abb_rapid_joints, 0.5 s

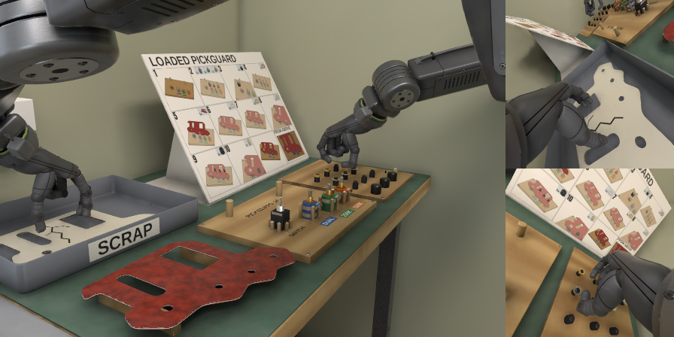R joints 61 53 -87 104 30 -51 65, 549 -203 35, 7 1 -100, 99 11 7, 14, tips 14 20 90, 14 58 91, 5 36 62, -8 34 55, -18 33 50. L joints 68 37 -86 36 127 -62 -85, 616 312 20, -1 0 -100, -38 92 0, 60, tips 12 -3 104, 20 -76 106, 5 -76 105, -8 -34 55, -18 -33 50. Torso joints 792. Base. Camera -68 461 273, 78 -57 -26, -59 -81 1
T_ROB_R: MoveAbsJ [60.9,52.8,-86.8,104.2,29.6,-51.4,65.4], vmax, fine, tool0;
T_ROB_R: g_MoveTo 14.4;
T_ROB_R: Set_thumb [14.0,20.2,90.4];
T_ROB_R: Set_index [14.1,58.1,91.3];
T_ROB_R: Set_middle [5.5,36.3,62.5];
T_ROB_R: Set_ring [-8.5,34.3,55.3];
T_ROB_R: Set_little [-17.6,33.1,49.8];
T_ROB_L: MoveAbsJ [68.5,37.2,-86.3,36.3,126.9,-62.0,-85.1], vmax, fine, tool0;
T_ROB_L: g_MoveTo 60.1;
T_ROB_L: Set_thumb [12.4,-3.0,104.5];
T_ROB_L: Set_index [20.1,-75.6,105.7];
T_ROB_L: Set_middle [5.2,-75.7,105.3];
T_ROB_L: Set_ring [-8.1,-33.6,55.4];
T_ROB_L: Set_little [-17.7,-32.6,50.1];
Set_torso [792.3];
Set_base [0.0,0.0,0.0];

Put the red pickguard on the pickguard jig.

T_ROB_R: MoveAbsJ [61.0,52.9,-86.8,104.3,29.6,-51.5,65.4], vmax, fine, tool0;
T_ROB_R: g_MoveTo 14.2;
T_ROB_R: Set_thumb [14.1,20.0,90.4];
T_ROB_R: Set_index [14.1,58.6,91.2];
T_ROB_R: Set_middle [5.5,36.3,62.6];
T_ROB_R: Set_ring [-8.5,34.3,55.0];
T_ROB_R: Set_little [-18.2,32.9,50.0];
T_ROB_L: MoveAbsJ [73.0,54.1,-92.2,69.2,122.7,-52.7,-69.4], vmax, fine, tool0;
T_ROB_L: g_MoveTo 60.2;
T_ROB_L: Set_thumb [12.5,-3.1,104.5];
T_ROB_L: Set_index [20.1,-76.3,105.6];
T_ROB_L: Set_middle [5.2,-76.1,105.3];
T_ROB_L: Set_ring [-8.2,-33.6,55.4];
T_ROB_L: Set_little [-17.6,-32.6,50.2];
